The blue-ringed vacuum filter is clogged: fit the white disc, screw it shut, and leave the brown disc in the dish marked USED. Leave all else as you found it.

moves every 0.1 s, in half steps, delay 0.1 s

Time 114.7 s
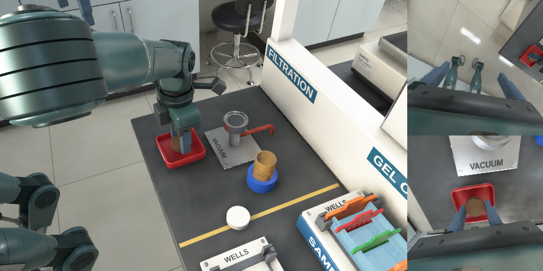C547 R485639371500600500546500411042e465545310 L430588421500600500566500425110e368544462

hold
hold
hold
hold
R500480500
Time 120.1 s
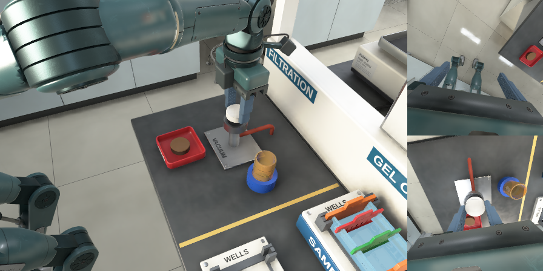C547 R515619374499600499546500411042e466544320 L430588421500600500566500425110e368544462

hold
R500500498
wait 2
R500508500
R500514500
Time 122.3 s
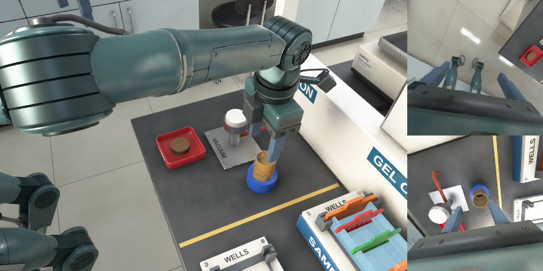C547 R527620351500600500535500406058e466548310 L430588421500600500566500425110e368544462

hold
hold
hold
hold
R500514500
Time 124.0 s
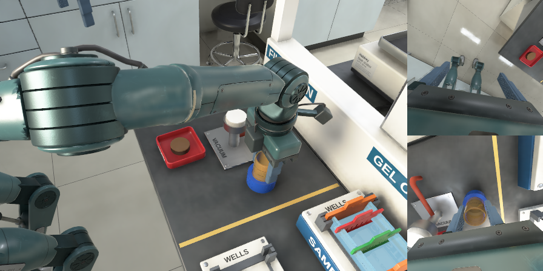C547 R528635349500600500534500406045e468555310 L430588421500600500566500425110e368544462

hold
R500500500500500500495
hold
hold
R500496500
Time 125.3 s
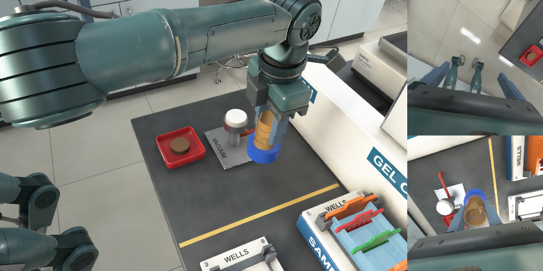C547 R526608353500600501536501407041e465545309 L430588421500600500566500425110e368544462

R458478585498488500500
R456496587500488500500
R467508564502490500500
R479512540502494500500
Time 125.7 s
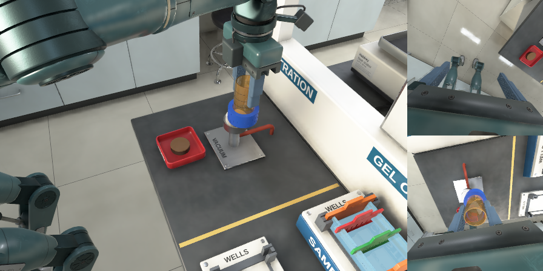C547 R517604370500600500544499410041e464539317 L430588421500600500566500425110e368544462

R492510517
R497504506
R500500500
hold
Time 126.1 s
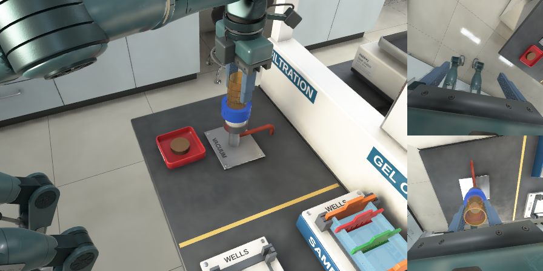C547 R515605374500600500546500411041e464539320 L430588421500600500566500425110e368544462

hold
hold
R502510500
R502522500
R502526500
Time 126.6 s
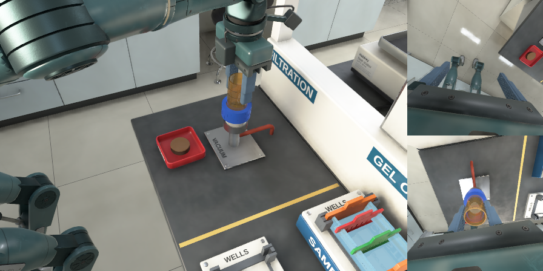C547 R516608374500600500545500411041e465540320 L430588421500600500566500425110e368544462

R500522500
R500518500
R500514500500498500532
R500508500
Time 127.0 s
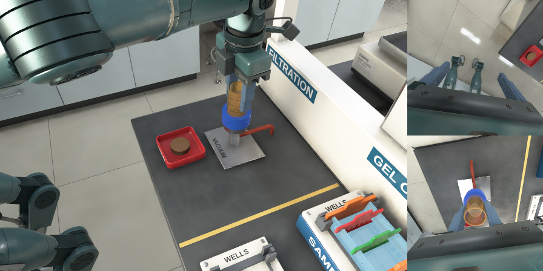C547 R516611374500600500546500411043e465541320 L430588421500600500566500425110e368544462

R500504500
hold
hold
hold
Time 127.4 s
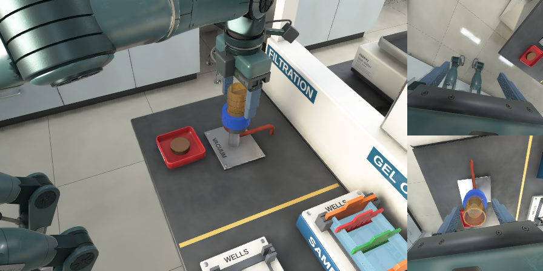C547 R516612374500600500546500411073e465542320 L430588421500600500566500425110e368544462

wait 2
R498520500
R498538500500500500494
R498542498
R500532500
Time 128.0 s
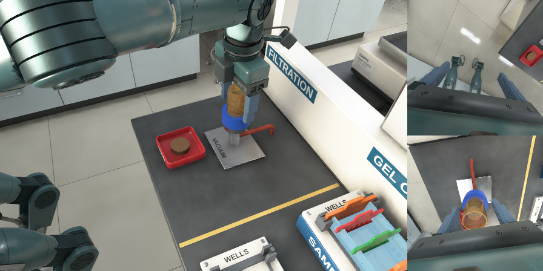C547 R515616374500600500546500411072e466543320 L430588421500600500566500425110e368544462

R500518500
Re503508496
hold
R500500500500500500485
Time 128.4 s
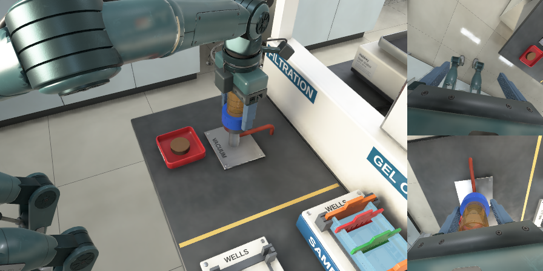C547 R515621374500600500546500411067e467545320 L430588421500600500566500425110e368544462

hold
hold
hold
R500500500500508500500
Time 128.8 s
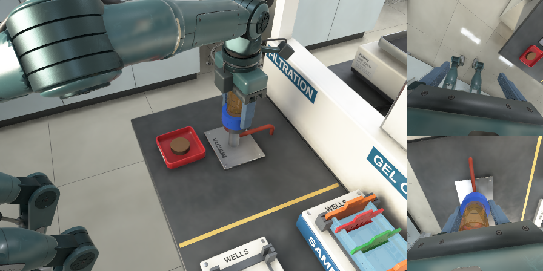C547 R515621374500600500546500411059e467546320 L430587421500600500566500425110e368544462

R500500500500548500500
R500500500500588500490
R500500500500606502500
R500500500500610502500
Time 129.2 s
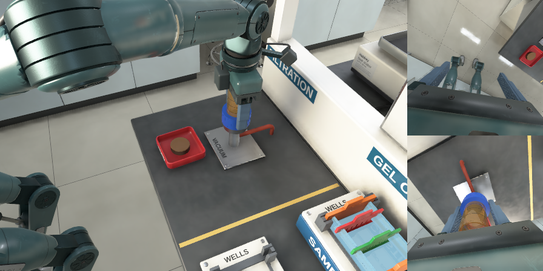C547 R515621374500600500513500401059e466544321 L430587421500600500566500425110e368544462

R500500500500610500500
R500500500502610500500
R500500500502610500500e497494504
R500500500502610500500e500500498
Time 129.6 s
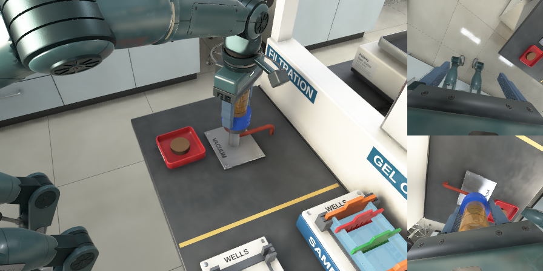C547 R515621374500600500436500423059e465541324 L430588421500600500566500425110e368544462

R500500498502610500500e503502496
R500500498502610500500
R500500500502610500500e501500496
R500500500502610500500
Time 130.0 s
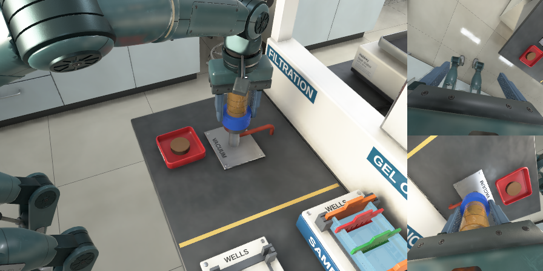C547 R515621374500600499400500496059e465540325 L430587421500600500566500425110e368544462

R500500500502610500500e501502496
R500500498502610500500e501504494
R500500498502612500500e501504494
R498500500502612500500
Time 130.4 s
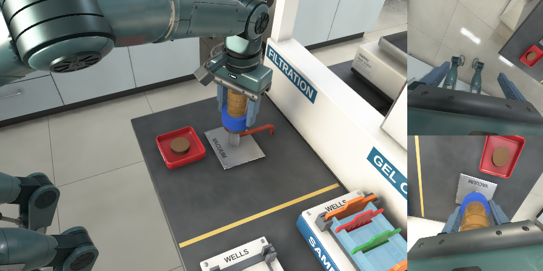C547 R515621374500600499430501571059e465541324 L430588421500600500566500425110e368544462

R498500500502610500500e503502496
R498500500502610500500
R498500500502610500500e501502494
R500500500504610501500
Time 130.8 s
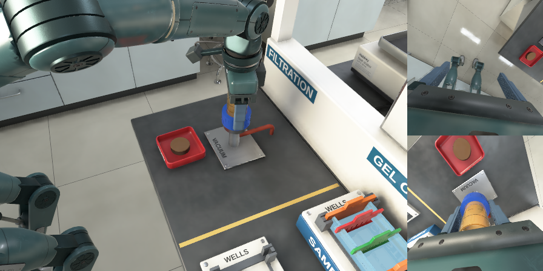C547 R515621374500600499507501600059e465540325 L430587421500600500566500425110e368544462

R500500500504610501500e501500494
R500500500502610500500
R500500500502610498500e501502494
R500500500502612498500
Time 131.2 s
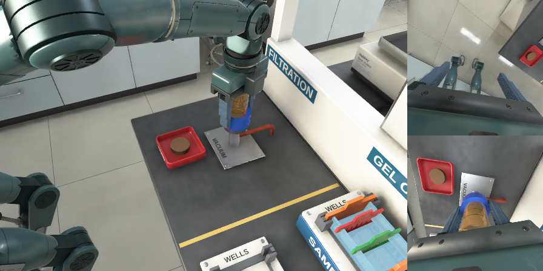C547 R515621374499600499578501562059e465540325 L430587421500600500566500425110e368543462

R500500500502612498500e499500492
R500500500502602498510
R500500500502564498508
hold
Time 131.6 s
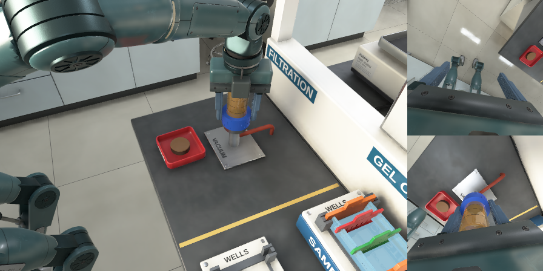C547 R515621374499600500599501486063e465540325 L430587421500600500566500425110e368544462

hold
R500500500500492500500
R500500500500454500500
R500500500500412500500e508516485
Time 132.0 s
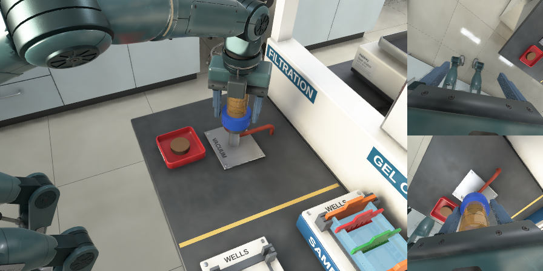C547 R515621374500600500598500478067e464540325 L430588421500600500566500425110e368544462

R500500500500394498500
R500502498498390498500
R500500500498390500500
R500500502500390500500e508520489
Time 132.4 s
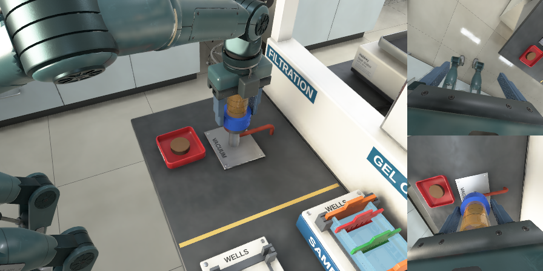C547 R515621374500600500587500549067e466543322 L430588421500600500566500425110e368544462

R500500500500390500500
R500500498500390500500
R500500500500390498500
R500500500500390498500
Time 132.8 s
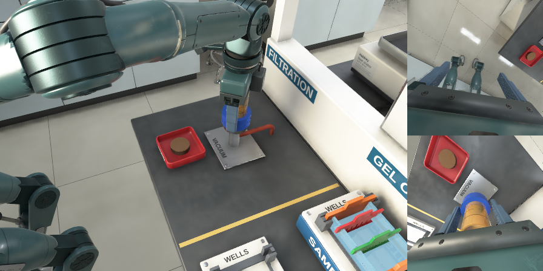C547 R515621374500600500522500598067e467546320 L430588421500600500566500425110e368544462

R500500500500390500500e505516491
R500500500498390500500
R500502500498390498500
R500500500500390500500
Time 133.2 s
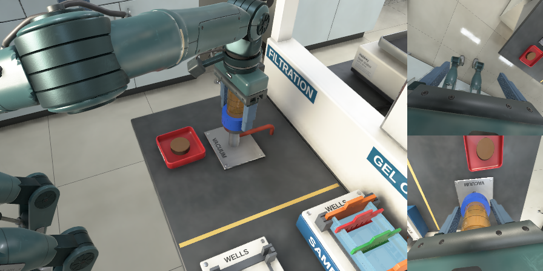C547 R515621374500600500442500582067e468549318 L430587421500600500566500425110e368543462

R500500500500390500500
R500500500500390500500
R500500500500390500500e498496502
R500500500500398500500
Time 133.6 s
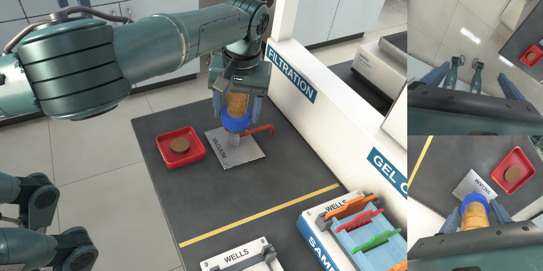C547 R515621374500600500401500512067e468550317 L430588421500600500566500425110e368544462

R500498502500436500500
R500500500500478500500
hold
R500500500500500500485
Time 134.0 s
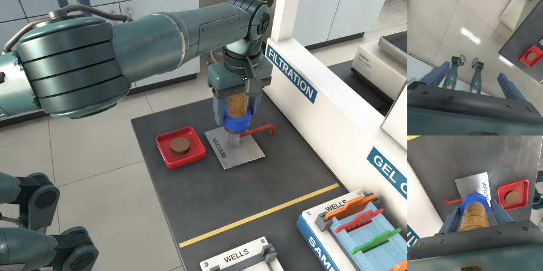C547 R515621374500600500407500463067e468550318 L430587421500600500566500425110e368544462

R500500500
hold
hold
R500500500500508500500
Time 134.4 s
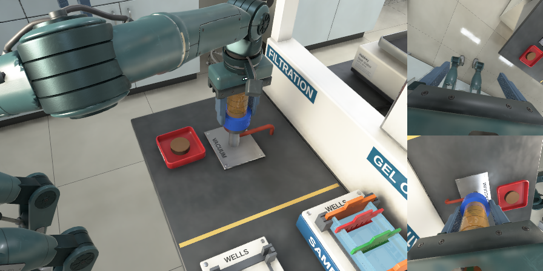C547 R515621374500600500407500463059e468550318 L430588421500600500566500425110e368544462

R500500500500548500500
R500500500500588500490
R500500500500606500500
R500500500500610500500
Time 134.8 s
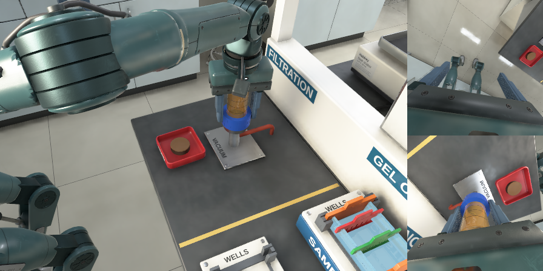C547 R515621374500600500400500497059e468548319 L430588421500600500566500425110e368544462

R500500500502610500500
R500500500502610500500
R500500500502610502500e497490508
R500500500502610502500
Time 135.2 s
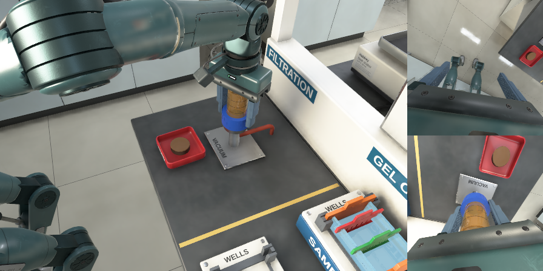C547 R515622374500600500430500572059e466545321 L430588421500600500566500425110e368544462

R500500500502610500500
R500500500502612500500
R500500500502610500500e495490507
R500500500504610501500
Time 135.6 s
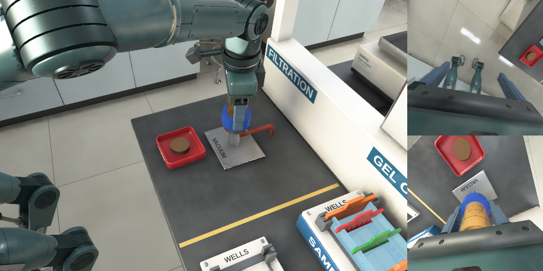C547 R515622374500600499507501600059e465541324 L430588421500600500566500425110e368544462

R500500500504610501500e500498498
R500500500502610500500e499500494
R500500498502610498500e501502492
R500500498502610498500
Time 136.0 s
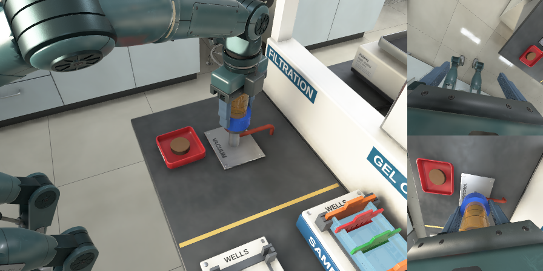C547 R515622374499600499578501562059e465541325 L430587421500600500566500425110e368544462

R500500498502610498500e499496496
R500500498502602498500
R500500498502564498500
R500500498500522498500
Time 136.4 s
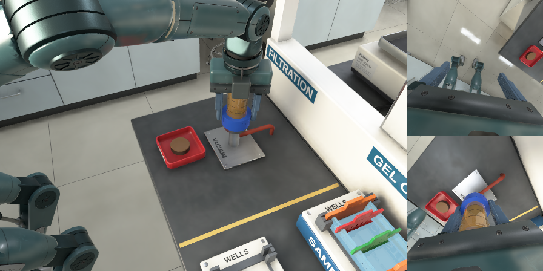C547 R515622374499600500599501486059e465540325 L430587421500600500566500425110e368544462

hold
hold
R500500498498500500510
R500500498498500500508
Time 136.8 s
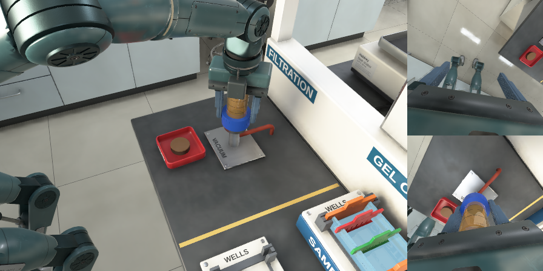C547 R515622374500600500597501476059e464540326 L430588421500600500566500425110e368544462

hold
hold
R500500500500492498500
R500500500500452498500e504510486
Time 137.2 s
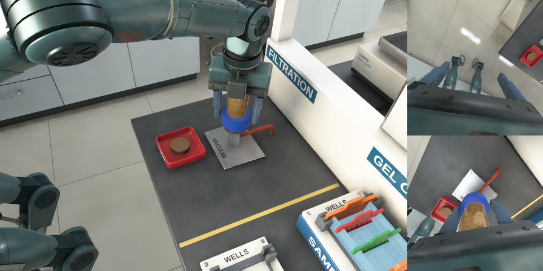C547 R515622374500600500597500476067e464540326 L430588421500600500566500425110e368544462

R498500500500412500500
R498502500500394500500
R500500500500390500500
R500500500498390500500
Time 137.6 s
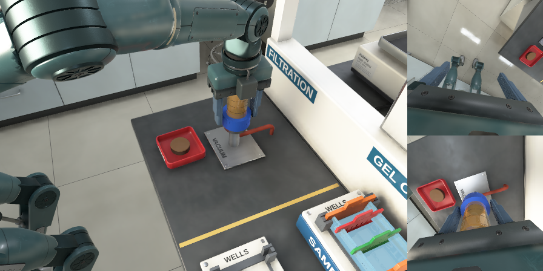C547 R515622374500600500592500540067e465542323 L430587421500600500566500425110e368544462

R500500500498390500500e508518487
R500500500500390500500
R502500498500390500500
R500500500500390498500
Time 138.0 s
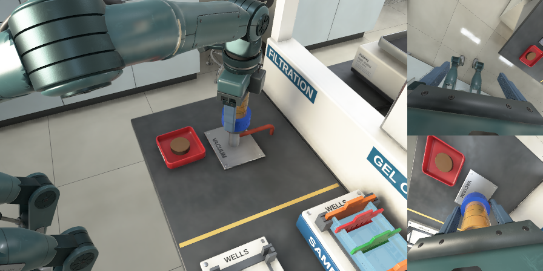C547 R515622374500600500522500598067e467546320 L430588421500600500566500425110e368544462

R500500502500390498500
R500500500500390500500e505516493
R500500500500390500500
R500502500500390500500
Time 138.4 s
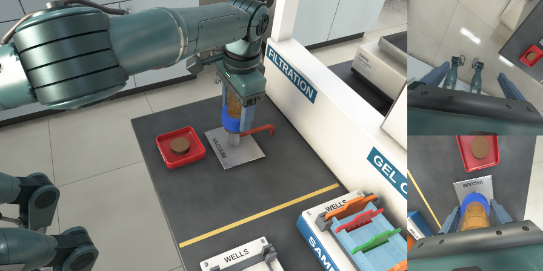C547 R515622374500600500451500587067e468548319 L430588421500600500566500425110e368544462

R500500500500390500500
R500500498500390498500
R500500500500390498500
R500500502498390500500
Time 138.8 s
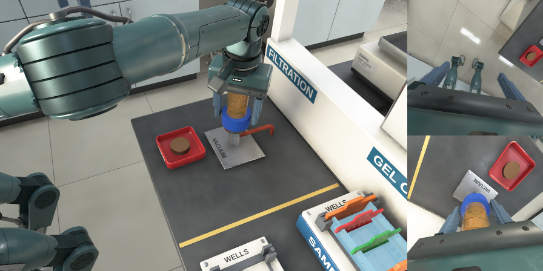C547 R515622374500600501403500522067e468550317 L430587421500600500566500425110e368544462

R500500500498398500500e499492508
R500500500500436500500
R500498500500478500500
R500502500500496500500
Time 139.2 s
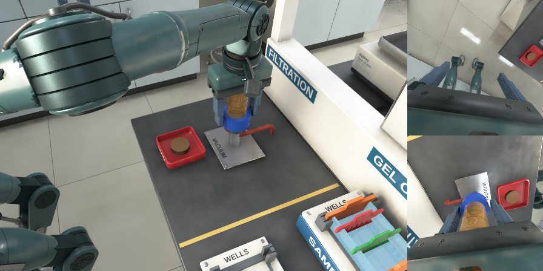C547 R515622374500600500407500463067e468549318 L430587421500600500566500425110e368543462

R500502500500500500485
hold
hold
hold
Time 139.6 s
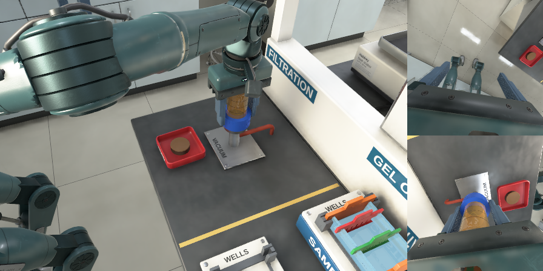C547 R515622374500600500407500463059e468549318 L430588421500600500566500425110e368544462

R500500500500508500500
R500500500500546500500
R500500500500588500490
R500500500502608500500
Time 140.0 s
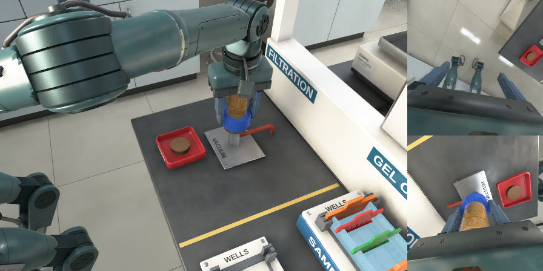C547 R515622374500600500401500486059e468549319 L430588421500600500566500425110e368544462

R500500500502610500500
R500500500502610500500
R500500500502610502500e497492506
R500500500502610502500
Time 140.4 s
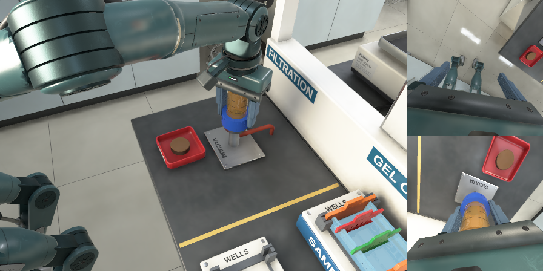C547 R515622374500600500423501564059e467545321 L430588421500600500566500425110e368544462

R500500500502610502500
R500500500502610500500
R500500500502610500500e495490505
R500500500504610501500
